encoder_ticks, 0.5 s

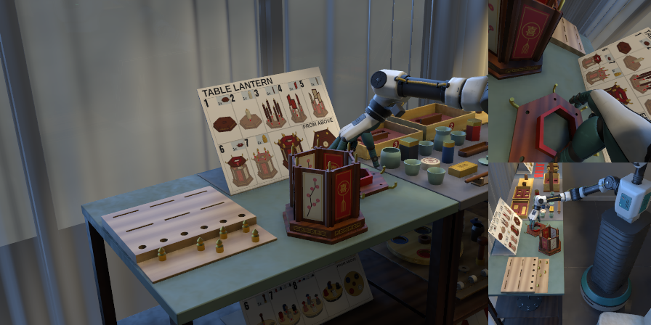R joints 22 51 58 73 -65 -50, 457 -586 57, 0 0 -100, 94 34 0, 96, tips 15 -12 123, 24 106 124, 6 106 126, -10 40 66, -21 39 60. Torso joints 442. Base. Camera 282 829 611, 30 -88 -36, -95 -31 -5
2301,2624,2707,2881,1313,1476,96,15,-12,123,24,106,124,6,106,126,-10,40,66,-21,39,60,442,0,0,2048

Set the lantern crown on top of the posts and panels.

2338,2589,2622,2865,1329,1410,96,15,-12,123,24,106,125,6,106,125,-10,40,66,-21,39,60,442,0,0,2048
